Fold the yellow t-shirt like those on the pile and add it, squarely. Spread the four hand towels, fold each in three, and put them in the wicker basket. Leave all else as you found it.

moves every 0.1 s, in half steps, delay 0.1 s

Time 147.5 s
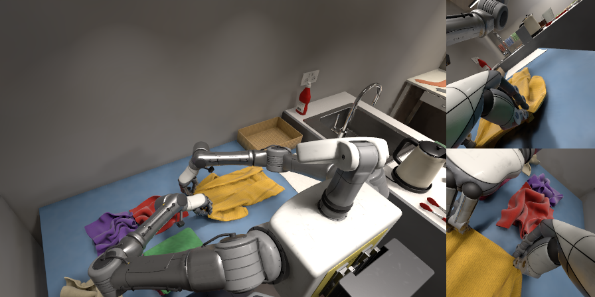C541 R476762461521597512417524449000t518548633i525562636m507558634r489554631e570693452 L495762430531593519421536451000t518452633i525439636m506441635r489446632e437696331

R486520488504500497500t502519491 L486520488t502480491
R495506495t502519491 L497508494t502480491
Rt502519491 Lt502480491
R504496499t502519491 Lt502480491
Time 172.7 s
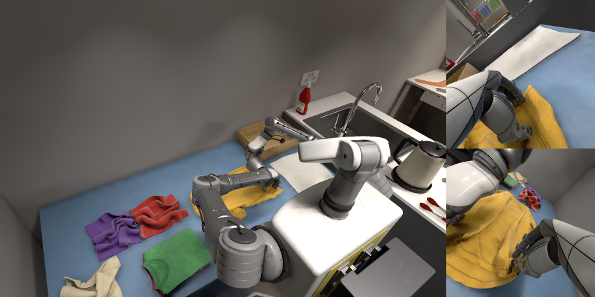C541 R557755515492600495415491448000t518548632i526561635m506558634r489555631e636693468 L579768479503600502415504448045t514480634i525419635m507418635r489418632e497691405

Rt502522489
Rt502522489 L499500496t501496500
Rt502522489 L499502496t500498500r500503500
Rt502522489 L499502496t501489498i500505499m500503499r500506500
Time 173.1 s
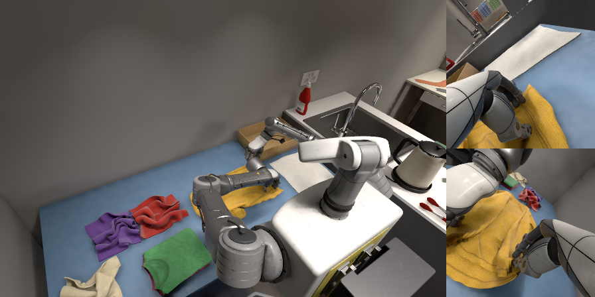C541 R557755515492600495415491448000t518548632i526561635m506558634r489555631e636693468 L579769479503600502415504448041t514477634i525420635m507420635r489420632e498692405

Rt502522489 L499502496t502481496i499510498m500505499
Rt502522489 Lt502478495i499511498m500506499
Rt502522489 L501502496t500488497r500503500
Rt502522489 L501500496500500500500t499498500i500502500m500503500r500504500
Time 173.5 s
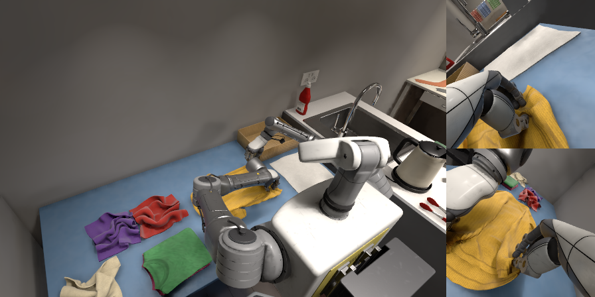C541 R557755515492600495415491448000t518548632i526561635m506558634r489555631e636693468 L579770479503600502415504448013t517458630i524431633m507426634r489426632e498692405

Rt502522489 L499502496t498505502r500505500
Rt502522489 Lt498506502i501498501
Rt502522489 L499504496t498506502m500501501r500503500
Rt502522489 Lt498506502
Rt502522489 Li500498501m500500501
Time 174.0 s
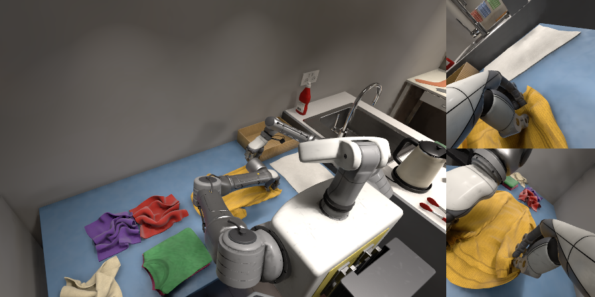C541 R557755515492600495415491448000t518548632i526561635m506558634r489555631e636693468 L579770479503600502415504448017t517462632i525431634m507428635r489431632e498692405

Rt502522489 Li500498501r500501500
Rt502522489 Lt499507501i500497501m500499500r500499500
Rt502522489 Lt498509502i500495501m500497501r500495500
Rt502522489 Lt498511502i500494501m500496501r500493500
Rt502522489 L497504496t498511502r500494500
Rt502521489 Lt498512502i501496501m500497501
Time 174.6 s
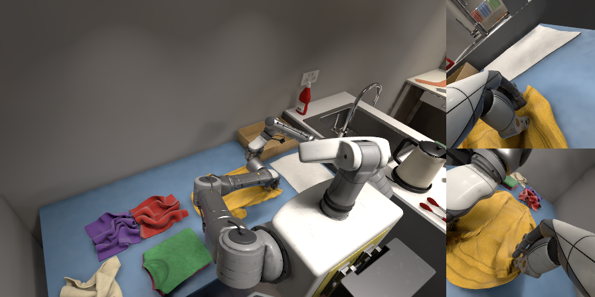C541 R557755515492600495415491448000t518548632i526561635m506558634r489555631e636693468 L579769479503600502415504448022t516465633i524428635m507427635r489427632e498692405

Rt502521489 L497504496t498512501i501497500m500497500
Rt502521489 Lt498511501i501497500m500498500
Rt502522490 Lt499505501i500501500m500501500r500502500
Rt502522490 L497504494t500495500i499503500m500502500r500505500
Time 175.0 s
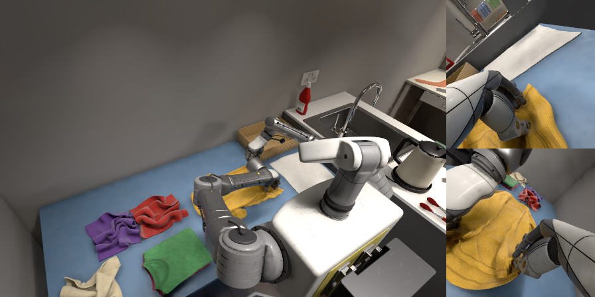C541 R557755515492600495415491448000t518548632i526561635m506558634r489555631e636693468 L579769479503600502415504448033t515473633i525424635m507424635r489424632e499692405

Rt502522490 Lt501485497i499509498m500505499
Rt502522489 Lt502477493i499513497m500506498
Rt502522489i496484493 L499502496t502478493i499512497m500507498r500502500
Rt502522489 Lt500486495r500502500
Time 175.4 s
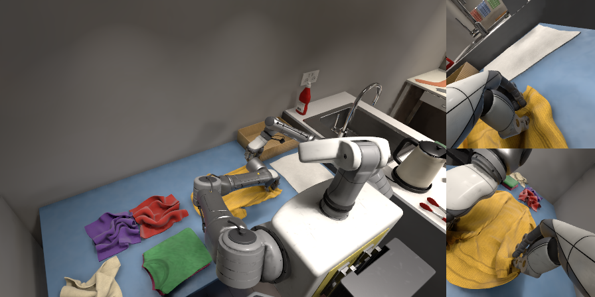C541 R557755515492600495415491448000t518549633i526561635m506558634r489555631e636693468 L579770479503600502415503447014t517460631i524432634m507428634r489429632e498692405

R499496496t502522489 L499500496t499495499m500504500r500504500
Rt502521489 Lt498500501i500501500m500502500
Rt502521489 L499502496t498504502i500500501m500501501r500503500
Rt502521489 Lt498506503i500499501m500500501r500503500
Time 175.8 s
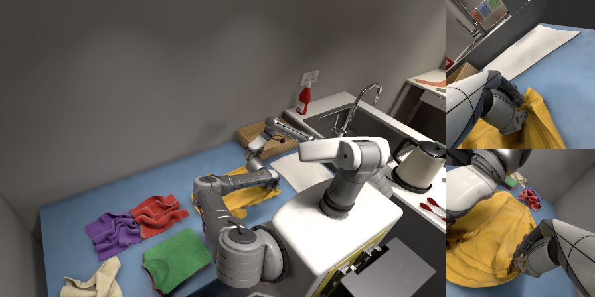C541 R557755515492600495415491448000t518549632i525561635m506558634r489555631e636693468 L579770479503600502415504448003t518454630i524436633m507433633r489433632e498692405

Rt502522489 Lt498506502i501498501
Rt502522490 L497502496t498506502i501497501r500502500
Rt502522490 Lm500499501
Rt502522489 Lt499506502i500497501r499500500
Rt502522489 Lt498508503i500496502r500497499
Rt502521489 Lt499505502r500499499
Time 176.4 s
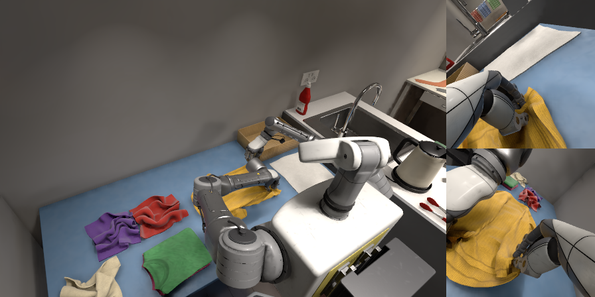C541 R557755515492600495415491448000t518549632i525561635m506558634r489555631e636693468 L579770479503600502415504448009t517459632i524434634m507433634r489435632e498692405

Rt502521489 Lt499499500i500500501m500501500r500502500
Rt502521489 Lt500494498i500504499m500502499
Rt502522489 Lt500493498m500503500
Rt502522490 L499502496t501487496i499507498m500504499
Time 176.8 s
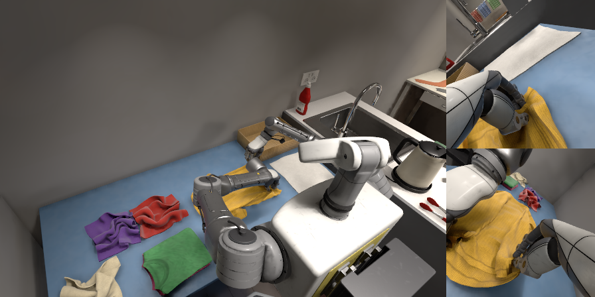C541 R557755515492600495415491448000t518548632i525561635m506558634r489555631e636693468 L579770479503600502415504448005t518456632i524436634m507434634r489436632e498692405

Rt502522490 Lt501486494i499508497m500505498r500501500
Rt502522490 Lt501485494i499509497m500505498r500502500
Rt502522489 L497502494t501485493i499510496m499505498
Rt502521489 Lt501485494
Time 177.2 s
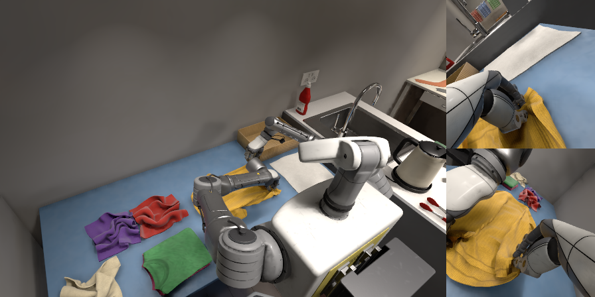C541 R557755515492600495415491448000t518549633i525562635m506558634r489555631e636693468 L579770479503600502415504448001t518454631i524437634m507437634r489438632e498692405

Rt502521489 L499502496t501484494
Rt502521489 Lt501485494
Rt502521489 Lt501484493m500505499r500501500
Rt502522489 Lt501484493i499511497
Rt502522490 Lt501484493
Rt502522490 L499504496t501484493m500505498r500501500
Rt502522490 Lt501483493i498512496m500506498r500502500
Rt502521489 Lt501483493
Rt502521489 Lt501482492
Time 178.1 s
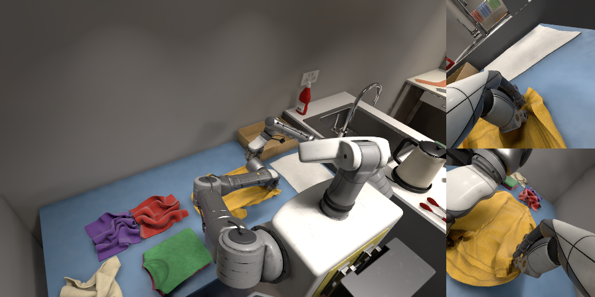C541 R557755515492600495415491448000t518549632i525562635m506558634r489555631e636693468 L579770479503600502415504447000t518454632i525437635m506438634r489440632e498692405

Rt502521489 Lt501482492
Rt502522489 Lt501482492m500506498
Rt502522489 L499502496t501482492
Rt502522490 L499494494t501482492
R498496498t502522489 L497482492500500500500t501481492r500501500
R496492499t502522489 L497470492502500498500t502481492i498513495
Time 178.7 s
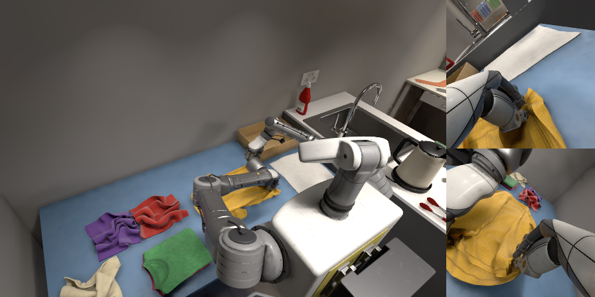C541 R557755515492600495415491448000t518549632i525561635m506558634r489555631e636693468 L579769479503600502415504448000t518454632i525437635m506439635r489441632e498692405

R494488499500500502500t502521489 L496462490t502481492
R494488499t502521489 L494460489502500498500t502481491m500506497
R492488499t502521489 L494462487501500496500t502481491r500501499
R492488501498500502500t502522490 L494464487501500496500t502481491
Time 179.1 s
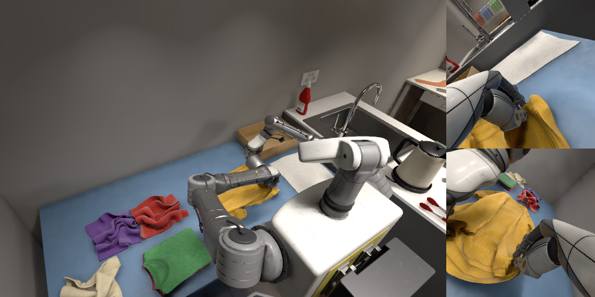C541 R556753516491599495415490448000t518548632i525561635m506558634r489555631e635693468 L578762478505600503415506448000t518453632i524437635m507439635r489441632e493690405

R490488502t502522490 L496464485501500496500t502481492
R488486500t502522490 L495464483503500495500t502481492
R486484500500500502500t502522489 L495466481503500495500t502481492
R486482500498500502500t502521489 L493466479501500496500t502481492i498514495
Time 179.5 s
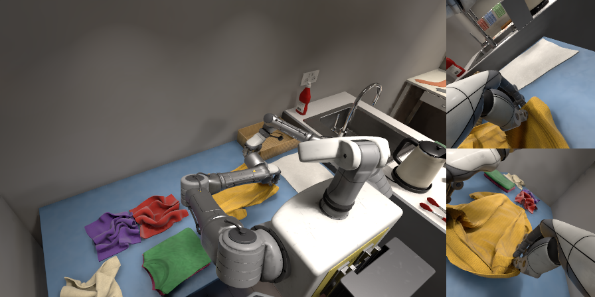C541 R554751516490599494416488448000t518549632i525561635m506558634r489555631e633692469 L577754475508600505415510448000t518453632i524437635m507438635r489442631e487689403

R486484500498500502500t502521489 L495466479501500496500t502481492
R488486500t502521489 L493474481503500495500t502481491
R489488498500500502500t502522489 L496482485t502481491i499515494m499507497r500501500
Rt502522490 L498488490t502481491
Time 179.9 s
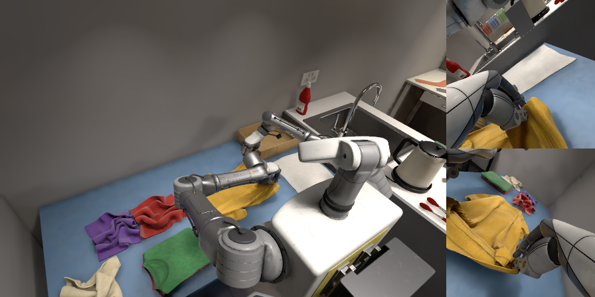C541 R551748517489599493416486448000t518549632i525561635m506558634r489555631e630691470 L576748471511599507416513448000t518453633i524436635m507438635r489442631e481689400

Rt502522490 Lt502481491
Rt502522489 Lt502481491
Rt502521489 Lt502481491i497514495
Rt502521489 Lt502481491
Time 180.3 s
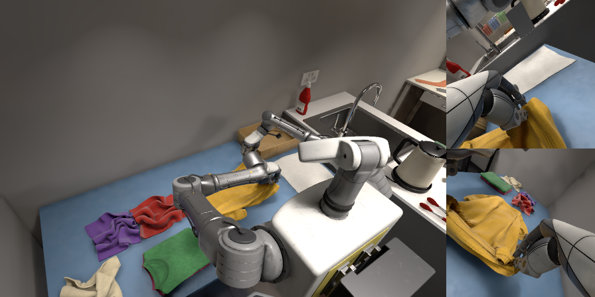C541 R550748517488599493416486448000t518549632i525561635m506558634r489555631e630691470 L576748471511599507416513448000t518453633i526437635m506438635r489443631e481688401

Rt502521489 Lt502481491
Rt502522489 Lt502481491
Rt502522490 Lt502481491
Rt502522490 Lt502481491
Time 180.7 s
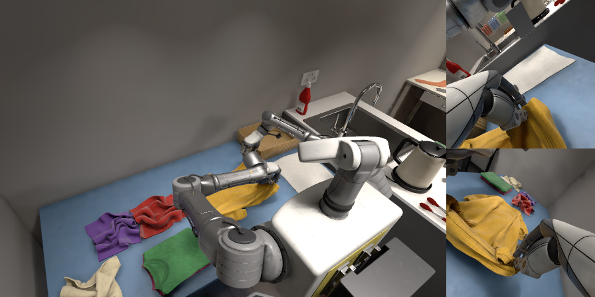C541 R550748517488599493416486448000t518549632i525561635m506558634r489555631e630691470 L576748471511599507416513448000t518453633i526437635m506439635r489443631e481688401

Rt502522489 Lt502481491
Rt502521489 Lt502480491
Rt502521489 Lt502480491
Rt502521489 Lt502480491
Rt502522489 Lt502480491
Rt502522490 Lt502480491
Rt502522490 Lt502480491
R497492496t502522490 L497494494t502480491
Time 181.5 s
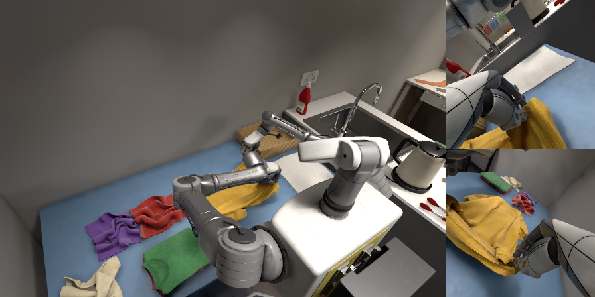C541 R550748517488599493416486448000t518549632i525561635m506558634r489555631e630691470 L576748471511599507416513448000t518453633i526437635m506439635r489443631e481688401

R493484495498500502500t502521489 L494486491502500498500t502480491
R487474494t502521489 L492476485t502480491
R480466491498500502500t502521489 L487468480501500496500t502480491
R478460489499500504500t502521489 L486462476501500496500t502480491
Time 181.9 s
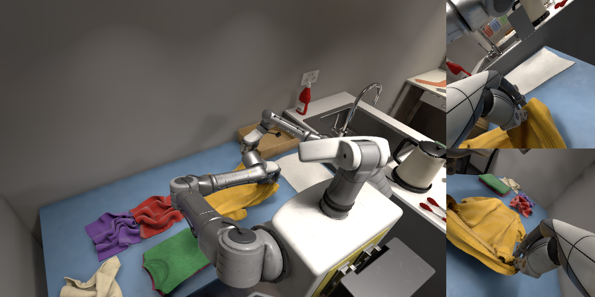C541 R548744517487599492416485448000t518549632i525561635m506558634r489555631e630690470 L575744469512599508416515448000t518453633i526437635m506439635r489443631e479688400

R478458489497500505500t502522489 L486460474501500496500t502480491
R478458491497500505500t502522490 L486460476503502495500t502480491e470482491
R478458491499500504500t502522490 L486460476503502495500t502480491e470480491
R478458491499500504500t502522490 L488460476501500496500t502480491
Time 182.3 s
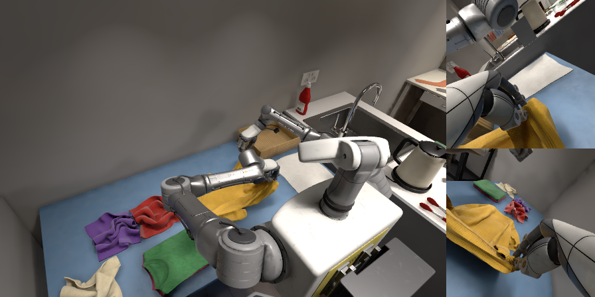C541 R544736515484598490417481448000t518549632i525561635m506558634r489555631e629688471 L572736465516598510416519449000t518453633i526437635m506439635r489443631e472686397

R478458489497500505500t502521489 L486460476501500496500t502480491
R476458490497500505500t502521489 L486460476501500494500t502480491
R476458490499500504500t502521489 L486460476501500494500t502480491
R480462491499500504500t502521489 L488464478501502496500t502480491i497515494
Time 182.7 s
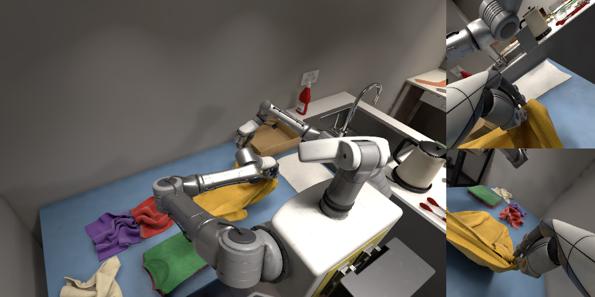C541 R539728514481597488417478449000t518549632i525561635m506558634r489555631e628686472 L569728461519597512417523449000t518453633i526437635m506439635r489443631e466684394

R485470494t502521489 L491472481502502498500t502480491
R491480495498500502500t502521490 L494482489t502480491
Rt502521490 L499492492t502480491
Rt502521490 Lt502480491
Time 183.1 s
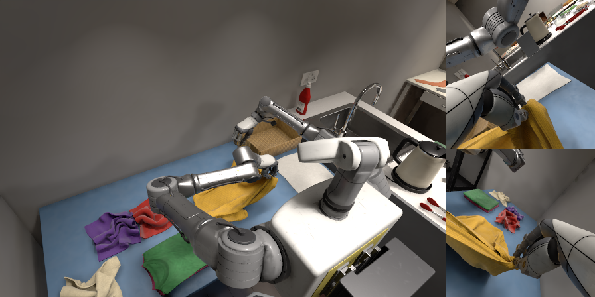C541 R536723513479597487418476449000t518549632i525561635m506558634r489555631e626684473 L568723458521597512417524449000t518453633i525437635m506439635r489443631e462681392

Rt502521490 Lt502480491
R497498496t502521490 Lt502480491
Rt502521490 Lt502480491
Rt502521490 Lt502480491
Rt502521490 Lt502480491
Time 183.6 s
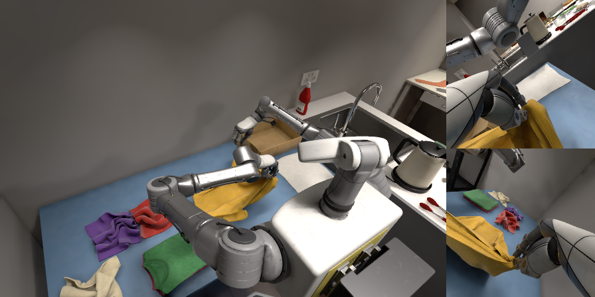C541 R536723513479597487418475449000t518549632i525561635m506558634r489555631e626684473 L568723458521597512417524449000t518453633i525437635m506439635r489443631e462681392

R500500498t502521490 L502500498t502480491
R502506502502500500500t502521490 L504506501t502480491
R507516505502500498500t502521490 L509516505t502480491
R511530508503500495500t502521490 L513530508498500502500t502480491
R514538512503500495500t502521489e488500500 L516538512497500505500t502480491
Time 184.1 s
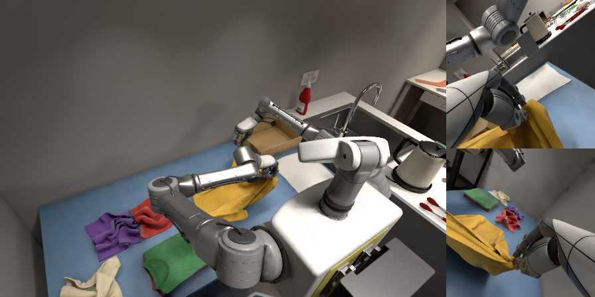C541 R537725513480597487417476449000t518549632i525561635m506558634r489555631e626685473 L569725459521597512417524449000t518453633i525437635m506439635r489443631e464682392

R514542514503500495500t502521489 L518542513497498507500t502480491
R514540514503500495500t502521490 L518544513t502480491
R514540512503500495500t502521490 L518544513499500504500t502480491
R516540512505500495500t502521490 L518542513499500504500t502480491
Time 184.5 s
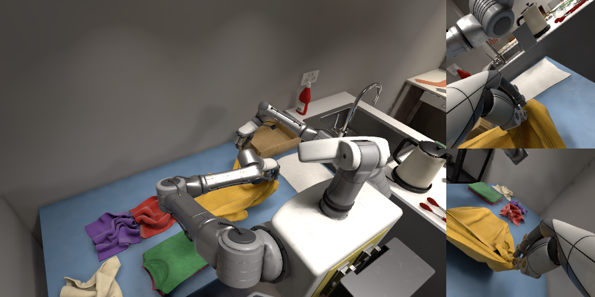C541 R540734517483598489417480448000t518549632i525561635m506558634r489555631e624686472 L572734462517598510417520448000t518453633i525437635m506439635r489443631e469686395

R516542512505500495500t502521490 L521542515499500504500t502480491
R514542514505500495500t502521490 L519544515499500504500t502480491
R514542514503500495500t502521490 L519542515499500504500t502480491
R514540512503500495500t502521490 L518542513497500507500t502480491
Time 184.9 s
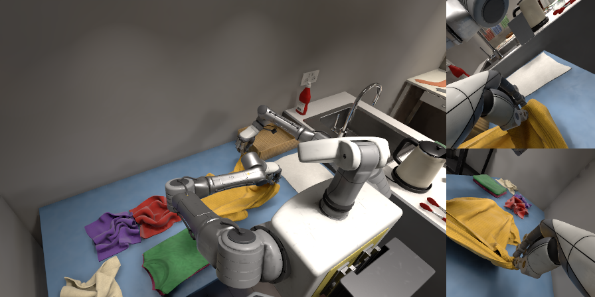C541 R543743520486599492416484448000t518549632i525561635m506558634r489555631e622687472 L576743466514599508416516448000t518453633i525437635m506439635r489443631e476689398

R514540512505500495500t502521490 L518542513t502480491
R514538512505500495500t502521490 L518540513499498504500t502480491
R511532508503500495500t502521490 L516534510499498504500t502480491
R509522505t502521490 L511524506t502480491
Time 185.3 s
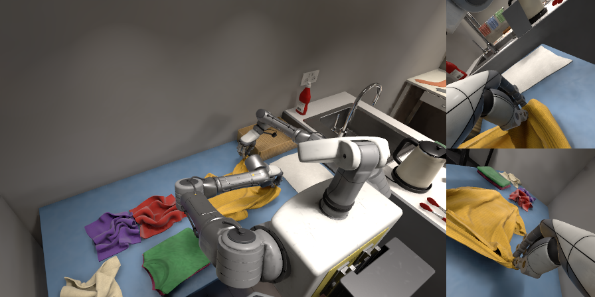C541 R547752524489599494416488448000t518549632i525561635m506558634r489555631e617689471 L579752470511599506416512448000t518453633i525437635m506439635r489443631e484691400

R504508501502500498500t502521490 L505512503500500502500t502480491
R501500496t502521490 Lt502480491
Rt502521489 Lt502480491
Rt502521489 Lt502480491
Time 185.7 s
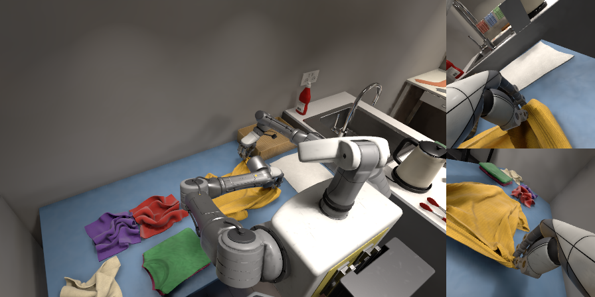C541 R548756525491599494415489448000t518549632i525561635m506558634r489555631e614689471 L581756471509599505416510447000t518453633i525437635m506439635r489443631e487692401

R499496496502500500500t502521490 Lt502481492i498514495
Rt502521490 L501498494t501486494i498511496m500505498
Rt502521490 L503498491t501489496i498510497
Rt502521490 L506500487t500491496i498508497m500504499
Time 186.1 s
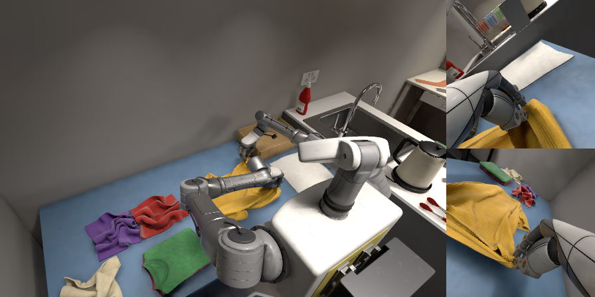C541 R548756525491599495415490448000t518549632i525561635m506558634r489555631e615689471 L581756471509599505416511447000t518453633i525437635m506439635r489443631e487692401

Rt502521490 L507500483t500492497
Rt502521490 L509500480t500493497i499507497m500503499
Rt502521490 L509500480t500493498i499506498
Rt502521490 L509500480t500494498
